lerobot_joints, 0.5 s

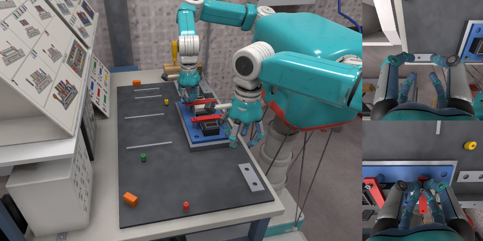R joints 98 35 -86 98 -79 79 36, 417 -54 102, -2 -1 -100, -71 -70 3, 7, tips 0 -11 122, 11 0 122, 0 9 123, -9 0 123. L joints 98 85 -82 122 -70 87 11, 370 310 200, 0 0 -100, 71 -71 0, 45, tips 0 29 123, 29 0 123, 0 -29 123, -29 0 123. Torso joints 457. Base. Camera 625 780 636, -17 -79 -60, -98 21 1
{"right_j1.pos": 97.7, "right_j2.pos": 34.7, "right_j3.pos": -86.0, "right_j4.pos": 97.8, "right_j5.pos": -79.0, "right_j6.pos": 79.0, "right_j7.pos": 36.1, "right_grip.pos": 6, "right_thumb_x.pos": 0.0, "right_thumb_y.pos": -11.2, "right_thumb_z.pos": 122.1, "right_index_x.pos": 10.6, "right_index_y.pos": 0.0, "right_index_z.pos": 122.5, "right_middle_x.pos": 0.0, "right_middle_y.pos": 9.1, "right_middle_z.pos": 122.8, "right_ring_x.pos": -9.4, "right_ring_y.pos": 0.0, "right_ring_z.pos": 122.7, "left_j1.pos": 98.2, "left_j2.pos": 85.4, "left_j3.pos": -81.6, "left_j4.pos": 122.4, "left_j5.pos": -69.8, "left_j6.pos": 86.7, "left_j7.pos": 11.3, "left_grip.pos": 35, "left_thumb_x.pos": 0.0, "left_thumb_y.pos": 28.9, "left_thumb_z.pos": 123.4, "left_index_x.pos": 29.0, "left_index_y.pos": 0.0, "left_index_z.pos": 123.1, "left_middle_x.pos": 0.0, "left_middle_y.pos": -29.0, "left_middle_z.pos": 123.1, "left_ring_x.pos": -28.8, "left_ring_y.pos": 0.0, "left_ring_z.pos": 123.2, "t1.pos": 457.4, "forward.pos": 0.0, "left.pos": 0.0, "turn_left.pos": 0.0}

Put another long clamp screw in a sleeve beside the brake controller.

{"right_j1.pos": 98.2, "right_j2.pos": 42.8, "right_j3.pos": -83.7, "right_j4.pos": 106.8, "right_j5.pos": -77.9, "right_j6.pos": 80.9, "right_j7.pos": 28.4, "right_grip.pos": 16, "right_thumb_x.pos": 0.0, "right_thumb_y.pos": -16.7, "right_thumb_z.pos": 122.7, "right_index_x.pos": 16.9, "right_index_y.pos": 0.0, "right_index_z.pos": 122.4, "right_middle_x.pos": 0.0, "right_middle_y.pos": 17.4, "right_middle_z.pos": 122.8, "right_ring_x.pos": -17.7, "right_ring_y.pos": 0.0, "right_ring_z.pos": 122.6, "left_j1.pos": 98.2, "left_j2.pos": 85.4, "left_j3.pos": -81.6, "left_j4.pos": 122.5, "left_j5.pos": -69.8, "left_j6.pos": 86.7, "left_j7.pos": 11.4, "left_grip.pos": 35, "left_thumb_x.pos": 0.0, "left_thumb_y.pos": 29.7, "left_thumb_z.pos": 123.0, "left_index_x.pos": 29.1, "left_index_y.pos": 0.0, "left_index_z.pos": 122.9, "left_middle_x.pos": 0.0, "left_middle_y.pos": -29.0, "left_middle_z.pos": 123.9, "left_ring_x.pos": -29.1, "left_ring_y.pos": 0.0, "left_ring_z.pos": 123.0, "t1.pos": 457.4, "forward.pos": 0.1, "left.pos": 0.0, "turn_left.pos": 0.0}
